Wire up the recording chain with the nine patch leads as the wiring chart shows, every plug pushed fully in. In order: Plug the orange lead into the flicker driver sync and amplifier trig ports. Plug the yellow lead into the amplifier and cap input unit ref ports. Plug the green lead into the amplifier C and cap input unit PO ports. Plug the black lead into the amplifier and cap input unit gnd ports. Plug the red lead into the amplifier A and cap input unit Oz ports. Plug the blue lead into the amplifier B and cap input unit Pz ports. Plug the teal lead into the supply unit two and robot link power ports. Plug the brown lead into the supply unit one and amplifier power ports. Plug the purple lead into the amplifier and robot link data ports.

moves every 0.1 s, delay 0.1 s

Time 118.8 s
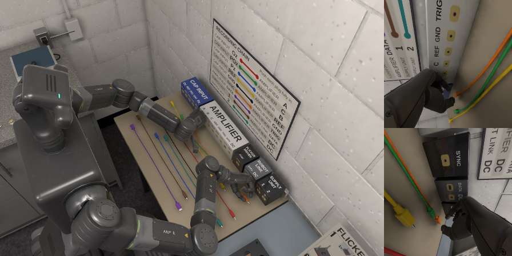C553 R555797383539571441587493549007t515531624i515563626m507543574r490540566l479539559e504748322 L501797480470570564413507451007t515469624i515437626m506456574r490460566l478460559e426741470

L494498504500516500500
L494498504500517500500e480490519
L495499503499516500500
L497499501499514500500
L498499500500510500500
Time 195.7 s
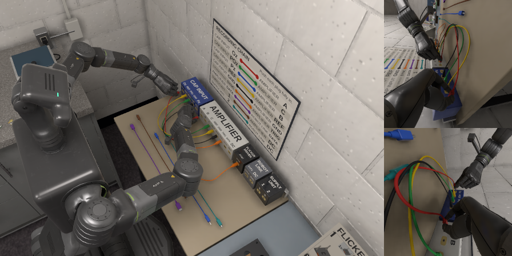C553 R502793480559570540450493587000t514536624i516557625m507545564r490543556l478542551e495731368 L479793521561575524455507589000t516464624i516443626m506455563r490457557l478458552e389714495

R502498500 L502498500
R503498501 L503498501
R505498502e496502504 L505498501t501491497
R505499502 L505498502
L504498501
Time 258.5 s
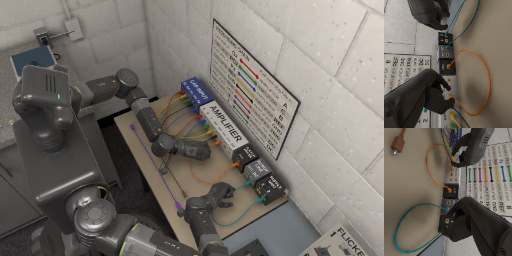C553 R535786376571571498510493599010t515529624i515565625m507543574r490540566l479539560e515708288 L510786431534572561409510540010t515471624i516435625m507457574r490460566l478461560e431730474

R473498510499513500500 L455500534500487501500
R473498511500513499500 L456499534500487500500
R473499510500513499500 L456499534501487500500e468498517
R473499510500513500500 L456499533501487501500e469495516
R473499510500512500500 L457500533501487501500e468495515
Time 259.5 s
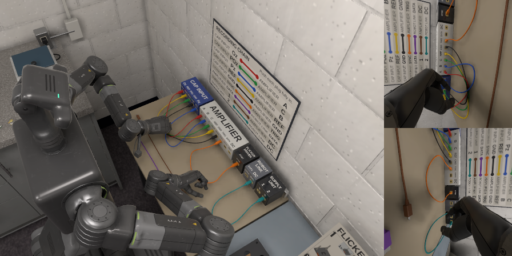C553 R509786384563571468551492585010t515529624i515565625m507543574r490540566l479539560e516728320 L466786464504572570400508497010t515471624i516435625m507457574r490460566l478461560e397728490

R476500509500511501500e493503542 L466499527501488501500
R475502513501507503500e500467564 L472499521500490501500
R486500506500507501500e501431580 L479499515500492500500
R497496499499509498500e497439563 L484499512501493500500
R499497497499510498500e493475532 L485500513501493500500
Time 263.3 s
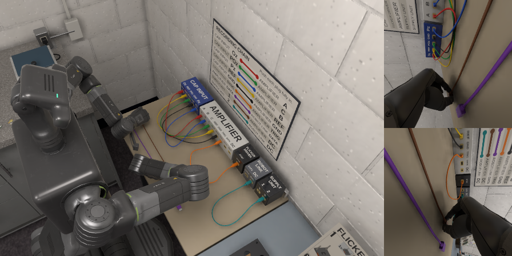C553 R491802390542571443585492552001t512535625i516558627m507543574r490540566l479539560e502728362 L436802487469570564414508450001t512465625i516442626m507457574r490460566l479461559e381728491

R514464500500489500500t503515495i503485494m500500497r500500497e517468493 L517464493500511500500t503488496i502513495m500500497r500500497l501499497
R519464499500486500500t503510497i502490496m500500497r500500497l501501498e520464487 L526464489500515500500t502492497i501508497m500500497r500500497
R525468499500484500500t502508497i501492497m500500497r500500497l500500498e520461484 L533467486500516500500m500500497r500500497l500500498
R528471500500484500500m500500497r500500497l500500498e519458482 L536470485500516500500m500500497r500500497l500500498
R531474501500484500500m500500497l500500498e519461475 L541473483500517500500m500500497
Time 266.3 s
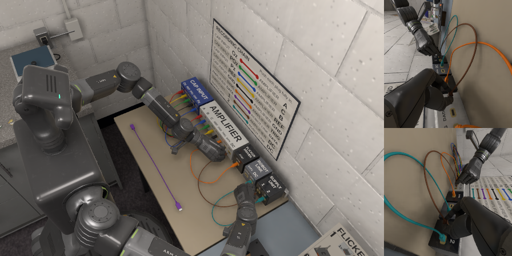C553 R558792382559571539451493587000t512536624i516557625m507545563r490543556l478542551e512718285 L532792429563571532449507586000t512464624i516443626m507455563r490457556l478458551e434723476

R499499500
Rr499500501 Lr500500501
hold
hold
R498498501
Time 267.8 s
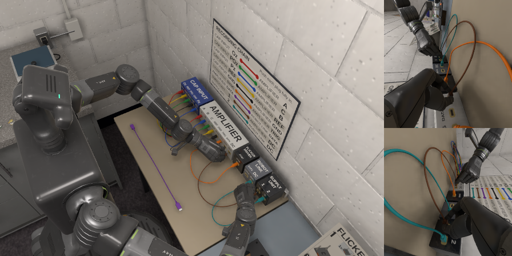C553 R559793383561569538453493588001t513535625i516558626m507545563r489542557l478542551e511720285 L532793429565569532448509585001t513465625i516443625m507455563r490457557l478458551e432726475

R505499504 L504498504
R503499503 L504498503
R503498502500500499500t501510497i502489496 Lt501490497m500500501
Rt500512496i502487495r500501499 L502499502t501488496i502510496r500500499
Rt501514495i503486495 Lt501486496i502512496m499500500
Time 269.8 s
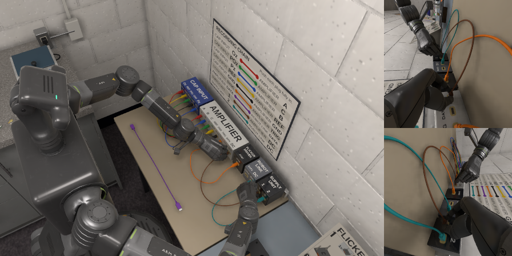C553 R561793385561569538453492588000t513536624i517555625m507545563r490543556l478542551e512721288 L534793430565569532448510585000t513464624i517445625m507455563r490457556l478458551e433726474

R509499505 L507501509
R510499505 L508501509
R510498505 L508501509
R511498505 L508500510
hold
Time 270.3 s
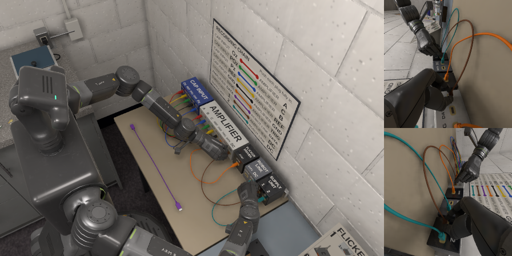C553 R562793385561569539453492588000t513536624i517556625m507545563r490543556l478542551e513721289 L535793431565569532448510585000t513464624i517444625m507455563r490457556l478458551e434726474

hold
R509498503
Li507534480
L506500509
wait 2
R505498502t503519493i503481492 L503499506t503481493i503519492
R503498501t499500500i500499500 L501499504t500501500i500501500
R500499501t500499500i499501500 L500499503i500499500
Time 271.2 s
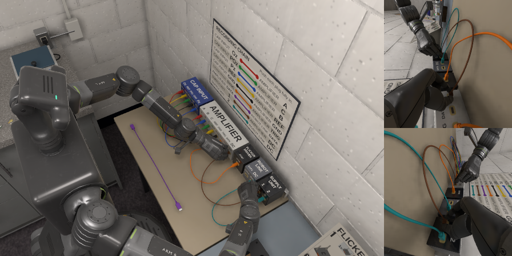C553 R562793385561569538454492588000t514536624i519557626m507545563r490543556l478542551e513721289 L535793431565569532448510585000t513464624i517443625m507455563r490457556l478458551e434726474

R499499501t499498500i499501500 L499499502t500501500i500499500
R498499500t500498499i499501499 L498499501t500502500i500499499
R497497500t500498499i499502499 L497498500t500503500i500499499
R495492500500503500500t500497499i499503499 L494492501500497500500t501506500i499495499m500501504r500500503l500501503
R493485500500507500500t500498500 L491486502500493500500i498494500r500501504
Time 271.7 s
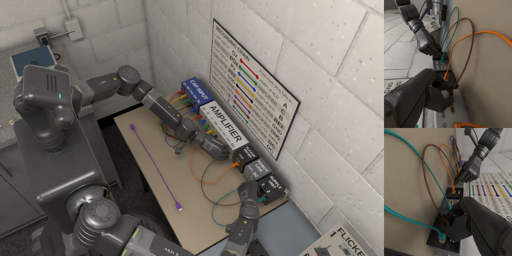C553 R562793385562569538454492588005t513533623i517560625m507545563r490543556l478542551e512721288 L535793431564569533447509584005t513467624i516439625m507455563r490457556l478458551e433726474

R487483501500511500500t501499501i499502500m500500503r500500503l500499503 L484483505500489500500t501503500i498495500m500502505r500503504l500502506
R481485501500513500500t501495501i499505500m500499506r500498506 L477485507500486500500t501503500i499496500m500500506r500502505
R476489500500515500500t502495501m500499504r500499504l501498506 L470489511500484500500i500499500r500501505l500500503
R474492499500516500500i499504500m499499506r500498505 L467493512500483500500m499499504l501500502e481507510
R471496499500516500500t501499500m499499505l500500503e503492503 L463496514500483500500r500500502
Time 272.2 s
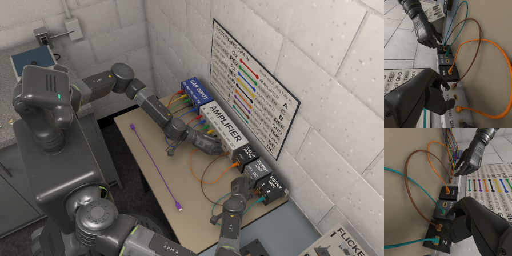C553 R556787385567569526471492595012t514528624i516565625m507544568r490542561l478540555e514712287 L526787435557569544432509573013t514473624i515432625m507457571r490460563l478461557e427727479

R472498499500515500500m500500505r500498503l500500502 L464498513500484500500m500500502r500500502
R481498499500510500500r500500502 L476499510500490500500m500500502l500500501
Rr500500502 L489500504
Rm500500501l501500501 L498499501500499500500
hold
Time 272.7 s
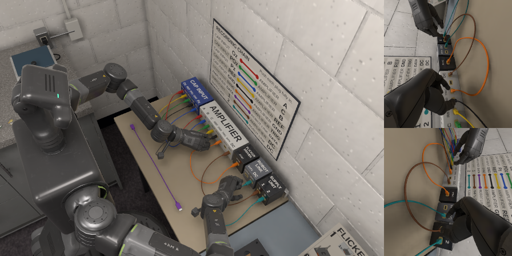C553 R546786384571569512491492599014t515527624i515567625m507544573r490540565l478539559e515711288 L513786440547570555419509557013t514473624i515433625m506457574r490460566l479461559e418730482

hold
hold
hold
Re504491505
Re506487510
Re507484512
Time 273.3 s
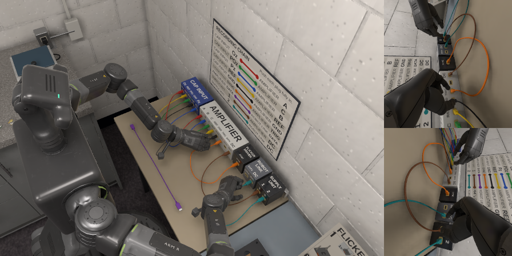C553 R546786384571569513491492599013t515527624i515567625m507543574r490540566l479539559e515710289 L513786440546570555418509557013t514473624i515433625m506457574r490460566l478461559e419730482

Re507482513
Re507482515
L499498500
hold
hold
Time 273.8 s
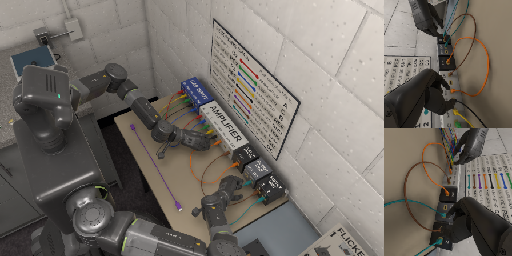C553 R546786384571569513490491599013t515527624i515567625m507543574r490540566l479539559e518702295 L513786440546570555418509557013t514473624i515433625m506457574r490460566l478461559e419730482

hold
R485499500499506500500e500507502 L482499507500493500500
R472500499499512500500e499517503 L464499514500487500500
R462499498499516500500e499523506 L452500518500484500500
R462499498500516500500 L451499519500483500500
R462499498500516500500 L450500520500483501500
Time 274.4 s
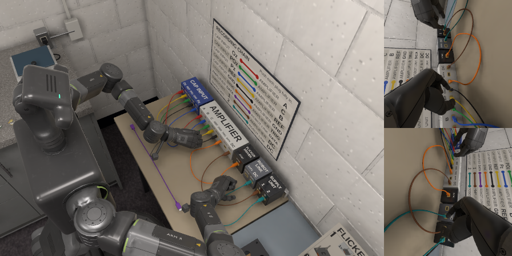C553 R538786383572570503504492600013t515527624i515567625m507543574r490540566l479539559e518707295 L502786445538570560411509545013t514473624i515433625m506457574r490460566l478461559e412732484

R463499498500516500500 L451500520500483501500
R463499498499516500500 L451500520500483501500e473502506
R462499498499516500500e499524533 L450499520501483501500e473500506
R464499499500516500500e497526535 L451499520501483501500e473499505
R464499499500516500500e494528536 L451500520500483501500e472499504
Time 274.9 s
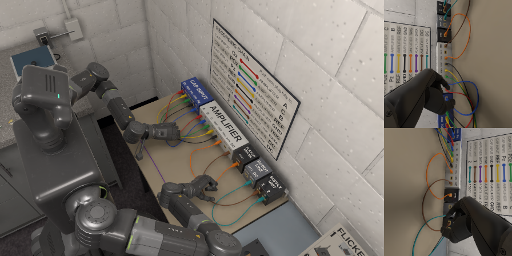C553 R521786381570570485528493596013t515527624i515567625m507543574r490540566l479539559e518719307 L478786454521571568403509521013t514473624i515433625m506457574r490460566l479461559e397734487

R465499498499516499500 L453500519500483500500e474498503
R467499498499515499500 L456499517500484500500
R477499498500511500500 L469499512501488501500
R488500499500506500500 L484499506501493501500
R495500499500504500500 L493499503501496501500
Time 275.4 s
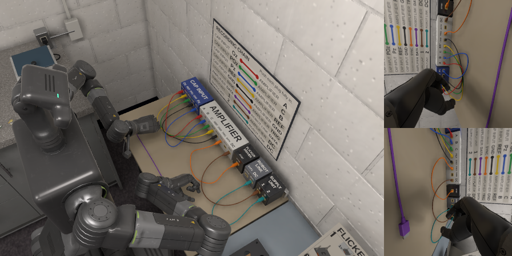C553 R503786380563570467552493585013t515527624i515567625m507543574r490540566l479539559e514732322 L454786464501571570401509493013t514473624i515433625m506457574r490460566l479461559e384732489

R490501505501501501500e489520500 L494499502500497500500
R483500514503499503500e470548483 L493500503500497500500
R485499511503500502500e450568466 L492500502500497500500
R500499493499505499500e436569455 L492499502500497501500
R508499482497506496500e450545465 L493499502500497500500
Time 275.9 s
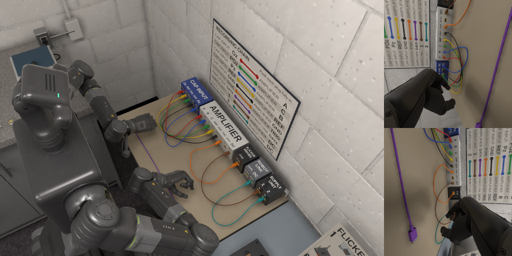C553 R496786383560573467556492583013t515527624i515567625m507543574r490540566l479539559e502750318 L450786466496571571401508486013t514473624i515433625m506457574r490460566l479461559e381732489

R504500486497505497500e472522484 L493499502500497500500
R498499496499503498500e487509499 L493499503500497500500
R493500501500504499500e486510505 L490500505500495501500
R486503501501508499500e469521508 L481503509500490501500
R479507499500513500500e446532509 L473507512500486500500
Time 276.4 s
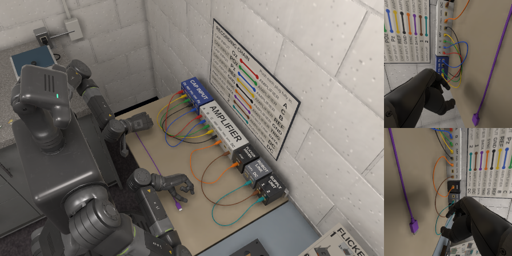C553 R496786379559570459562493578013t515527624i515567625m507543574r490540566l479539559e487763310 L445786467492571570402508481013t514473624i515433625m506457574r490460566l479461559e379731489

R478512498500516500500e438531510 L470511513500484500500
R481515498500516500500e442523510 L474515511501483500500
R487518499500514500500e454515510 L482517508500484501500
R493517499499511500500e465509508 L491516505500487501500
R497513499500508500500e476506506 L496511502500491501500
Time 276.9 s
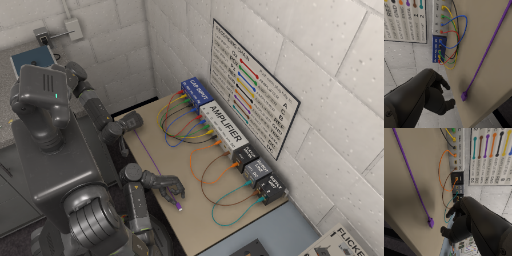C553 R486791378547571447579493561013t515527624i515567625m507543574r490540566l479539559e461776315 L432792473475571566410508457013t514473624i515433625m506457574r490460566l479461559e375733488

R499507499500505500500e485503504 L499506500
R500502500e493501502 L500502500500498500500
L500500500
hold
hold
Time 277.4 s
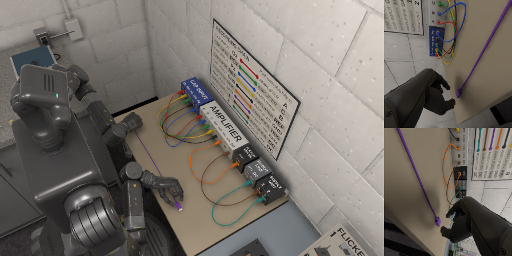C553 R485796378542570442585493553013t515527624i515567625m507543574r490540566l479539559e453777316 L429796474467571562415507447013t514473624i515433625m506457574r490460566l479461559e376736487

hold
hold
R501500499
R503501498 L503500499
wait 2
L501499499
hold
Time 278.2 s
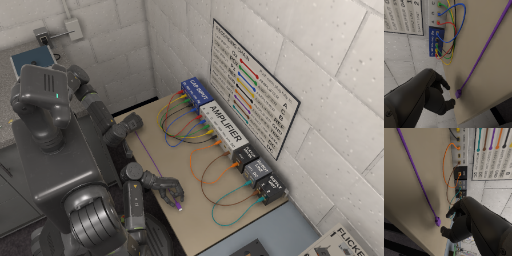C553 R485796378542570442585493553013t515527624i515567625m507543574r490540566l479539559e454777316 L430796473467571562415507447013t514473624i515433625m506457574r490460566l479461559e377736486

hold
R501507501501502500500e490502501 L500508499501501501500
R501514501501504500500e481503503 L500515499501502501500
R500515501e480503502 L500516499
R501511500t500502500i500498500e486501500 L501511499t501498500i500502500
R501507499t500504500i500496500e492501499 L501506499t500496500i500504500
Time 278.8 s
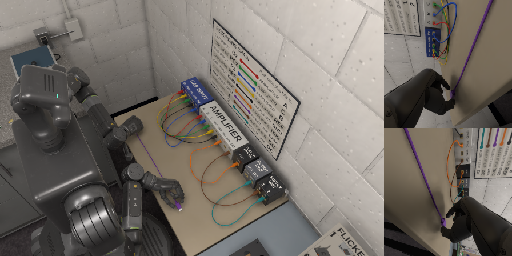C553 R485801378540571441586493550013t515527624i515567625m507543574r490540566l479539559e448778316 L429801473467570563414507449013t514473624i515433625m506457574r490460566l479461559e377738485

Lt501496500i500505500
Rt502504500i500496500 L501502500t502496500i500505500
Rt503503500i501496500 Lt503496500i501505500
Rt503504500i501496500 Lt503495500i501505500
Rt503504500i501496500 Lt503495500i501506500
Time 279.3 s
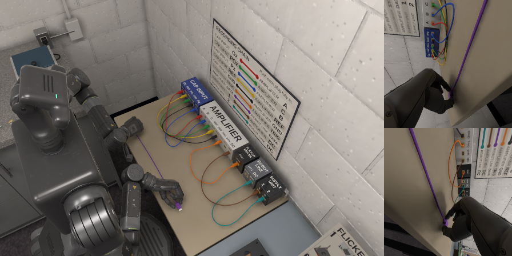C553 R485802378540571441586493550007t512530624i516562625m507544574r490540566l479539559e446778316 L430802473467570564414507449007t512470624i515439626m506457574r490460566l479461559e377739485

R502502499t503505500i500496500 Lt503495500i501506500
R502500499t502502500i500495500 L501499500500501500500t503497499i501505498
R504488500500497500500t503504499i500496499 L504487500499504500500t504490497i502510496m500500498r500500498l500500499
R509474502500493500500t504511497i502490496m500500498r500500497l500500498e503499498 L510473499499508500500t504484495i503516494m500500497r500500497l501500497
R516465506500488500500t502513496i502489495m500500497e504499497 L521465497500512500500t502487496i502511496m500500497r500500497
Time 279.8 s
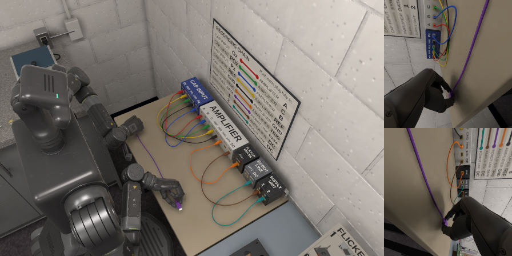C553 R485801378541571442586493551005t514531625i516559626m507544574r490540566l479539559e447778316 L430801473469570564413507451004t514469624i516442625m506456574r490460566l478461559e377738486

R523465508500484500500t500508498i501494498m500500497r500500497l501500497 L531465495500516500500t500492498i500507498m500500497r500500497l501499497
R529469511500483500500t500508498i501494498m500500497r500500497 L539468493500517500500m500500497r500500497
R534471512500482500500t501510497i502491497m500500497l501501498 L545470492500518500500t501491498i501508497m500500497r500500497l500500498
R536474514500482500500t501511496i501489496m500500497r500500497l500500498 L550474491500518500500t502490497i502510496m500500497r500500497l500500498e521489506
R537477514500482500500t502513496i502488496m500500497l500500498 L552477491500518500500t501491497i501508497m500500497r500500497l500500498
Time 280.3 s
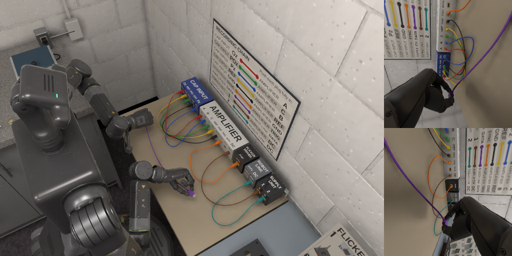C553 R499783384555570456567493574004t514533624i516559625m507544569r490540561l479540555e455777315 L449783470489570570403507478004t513468624i516442625m506456568r490460561l479460555e380731489

R538481514500482500500t502515495i502486495m500500497r500501497l500500498 L554481489500518500500t501489497i501510497m500500497l500499498
R539486514500482500500t502516495i503485494m500500497r500501497l500501498 L554485487500518500500t502488496i502511496m500500497r500499498l500499498
R539492513501482500500m500500497l500501498 L555490486500519500500t502486496i502513495m500500497
R538497512501482500500m500500497r500501498l500501498 L554495484500519500500t502485495i502515494m500499498l500499499e528496498
R537500511501482500500m500501498 L553499483499518499500t502483495i502516494r499499499e529495497
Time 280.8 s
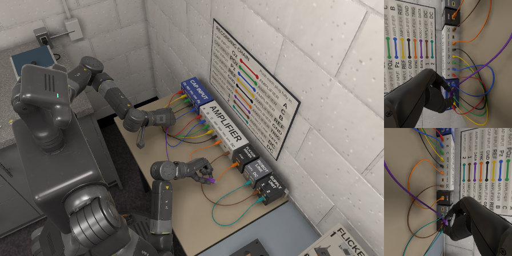C553 R519776392567570475542493591003t513533624i517558625m507544564r490541557l478541552e471772311 L477776465511570570401506509003t513467624i516442625m506456564r491459557l479459552e394728490

R536500511500482500500 L552500481499518499500i503516494m500499499
R533500509500482501500r500501499l500501499 L549500481499518499500r499499499
R530500508500482501500 L547499480500519500500r500498499
R527500506501482501500 L543499479500519500500
R525500505501481500500 L540499478499519500500
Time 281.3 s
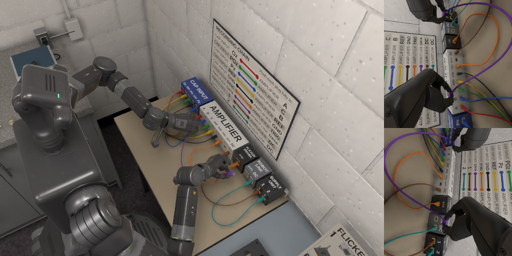C553 R535776399571571496512494599003t512533624i517558625m507545563r490542556l478542551e486763304 L503775455532570563408506540003t512467624i517442625m506455563r490458556l478458551e408726488

R522501503501481500500 L535501478499518499500e522493494
R518504502500482500500 L532503479499518499500
R514509500500482501500 L527509479499519500500
R512515499500482501500 L523515479499519500500
R509522498500481500500t504516495i501486495r499501500 L518522481500518500500
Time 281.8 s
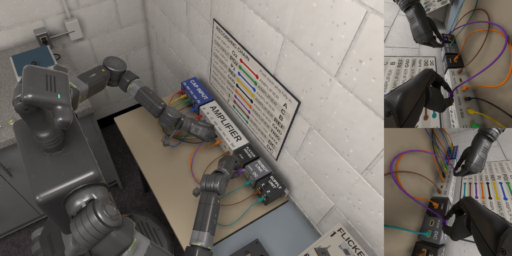C553 R545778401568571518480494598003t512533624i517558625m507545563r490542556l478542551e497751296 L521778444550571550426507566003t512467624i517442625m506455563r490457556l478458551e420723484

R506527497500482500500 L514526483500518500500
R503528497501483501500 L509528487499517500500
R502527497501485501500e517475500 L505526492499515499500
R502519497500490500500e512482502 L501520496500511499500t504484495
R500511498500494500500t503513496i502488496e507491503 L500511499500506500500t504489496i501511496
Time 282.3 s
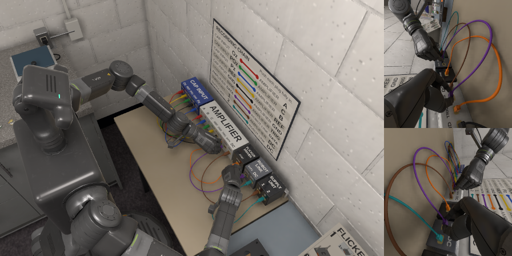C553 R548792401560571537453493588003t513533624i516559625m507545563r490543556l478542551e505739292 L528791437563571533447507585003t512467624i517442625m506455563r490457556l478458551e426725480

Rt503512496i502489496 L499503499t503493498i500507498
R498500500t502506498i501494498 L499500499499501500500
Lm500500501
Rl501499501
hold
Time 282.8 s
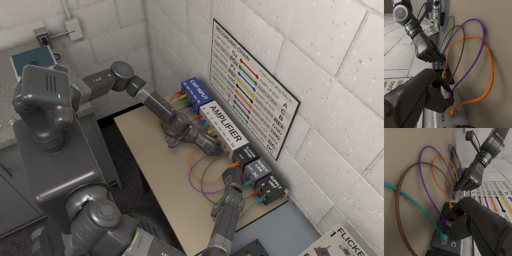C553 R548793401559571539450493587005t514533624i516559625m507545563r490543556l478542551e507737293 L528793436564571530451508587004t514468624i516441626m506455563r490457556l478458551e426725480

hold
hold
R497498500 L498498501
R496498500 L497498501
hold
hold
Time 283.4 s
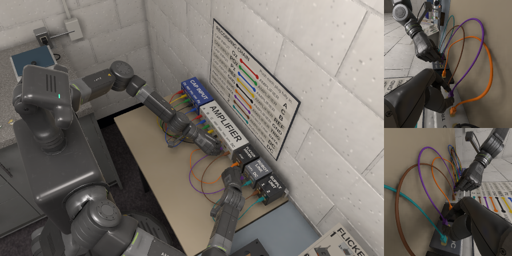C553 R547793401559571539450493587005t514533624i516559625m507545563r489543556l478541551e506737293 L527793436564571530450507587004t514468624i516441626m506455563r490457556l478458551e426725480

hold
R501499502 L501500500501502500500
R503498504501500500500 L503500501502504500500
R505498504 L505499503501504500500t500493498r500500501
R505499504t500507498m500500501 L505499504
R504499503 L504499504
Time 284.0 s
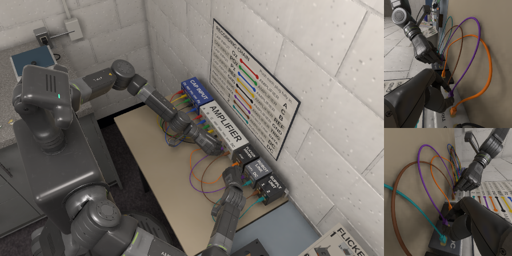C553 R549793402559571540450492586005t514533624i516559625m507545563r489543556l478541551e507737294 L529793437565571529454506589004t514468624i516441626m506455563r490457556l478458551e428723480

R503498502 L503499503
R503498501 L502498503t501491498i502510497r500500499
Rt500509498i501492498 Lt501489497i502511496
Rt500510498i501490497m500500499 Lt500487496i502513495m500500499
Rt500512497i502488496 Lt501485496i502514495
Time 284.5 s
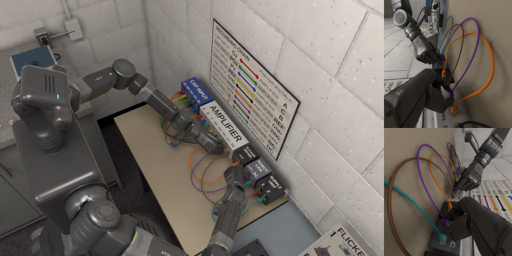C553 R550793402558571540450492586004t514533624i516559625m507545564r489543556l478541551e507738295 L530793437565571528455506589004t514468624i516441625m506455563r490457556l478458551e429722479

Rt500513496i502486495 Lt501484495i502515495
R502499501t501521492i504479491 L502499502t502476491i504523490
R502499502t502526489i505475488 L503499502t503473489i505526488
R503499502t502526489i504474488 L504499502t503472488i505527487
R503499502l500501500 L504499503
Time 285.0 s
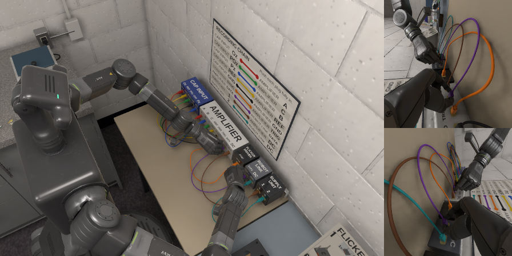C553 R550793402558571540450492586003t513534624i517559625m507545563r489543556l478541551e507738295 L530793438565571528454506589003t513467624i517442625m506455562r490457556l478458551e429722479

R505498502 L504499505t503473489
R505499503 L505499505
R505499503 L505499505
R505499503
hold
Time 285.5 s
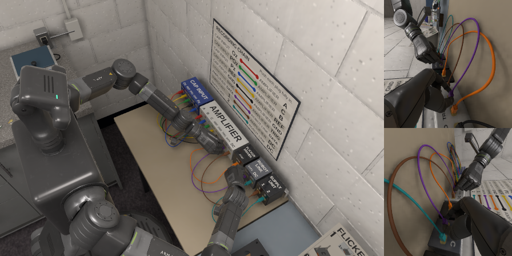C553 R551793402558571540450492586002t513535623i518559625m507545563r489543556l478542551e507738296 L530793438565571528455506589003t513467624i516442625m506455562r490457556l478458551e430722479

hold
R501498502505500502500
R498497501509500505500
R498498501508500504500
R499499502t505525490
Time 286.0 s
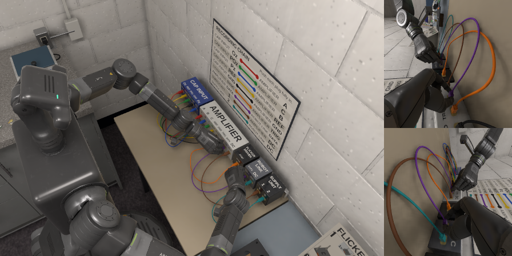C553 R550793402555570545451484586002t512535623i517559625m507545563r489543556l478542551e505740295 L530793438565571528455506589003t514467624i516442625m506455562r490457556l478458551e430721479

R500499503
R501499503
hold
hold
R503499502503500502500
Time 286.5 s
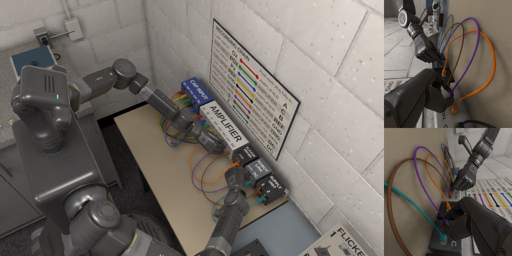C553 R550793402555570546451483585002t513534623i517558625m507545563r489543556l478542551e504742294 L530793438565571528455506589003t514467624i516442625m506455562r490457556l478458551e430721479

R506500501505500503500
R506500501
R506499502502500500500
R506499503
hold
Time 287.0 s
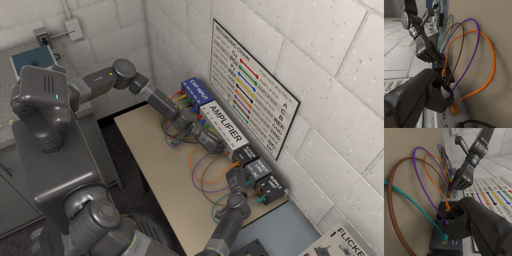C553 R551793402553569549451477584002t513534623i518558625m507545563r489543556l478542551e502745295 L530793438565571528455506589003t514467624i516442625m506455562r490457556l478458551e430721479

hold
hold
R505499504497500498500t506532485i504468483 L505500504t503466484i506533482
R505499505495500497500t507534484i505467482 L506500505t504465483i507534481
R507498505i505467481e509489504 L507500505
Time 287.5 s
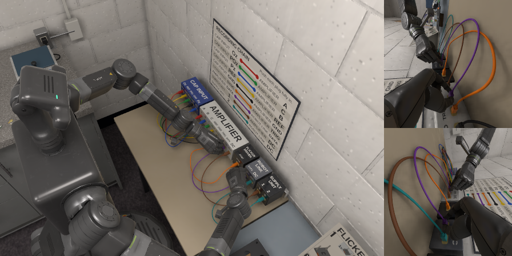C553 R551793402553570548450480584002t513534623i518558625m507545563r489543556l478542551e502744295 L531793438565571528455506589003t514467624i517443625m506455562r490457556l478458551e430721479

R508499504t506534483 L508500506
R509499503500501499500 L509500507
R509500503 L509500508
R510500504 L509501509
hold
